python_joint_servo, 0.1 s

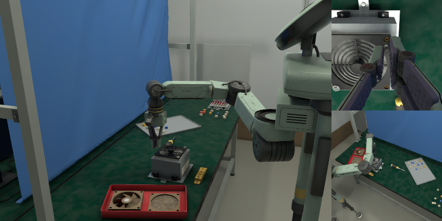R joints 69 103 -83 101 -76 94 -56, 704 -146 151, 0 0 -100, 100 -2 0, 7. Torso joints 605. Base. Camera 240 1002 712, 32 -89 -31, -94 -34 -2
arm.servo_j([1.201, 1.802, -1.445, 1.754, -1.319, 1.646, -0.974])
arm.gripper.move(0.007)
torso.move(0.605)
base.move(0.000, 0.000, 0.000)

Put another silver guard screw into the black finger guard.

arm.servo_j([1.202, 1.792, -1.458, 1.761, -1.331, 1.635, -0.972])
arm.gripper.move(0.006)
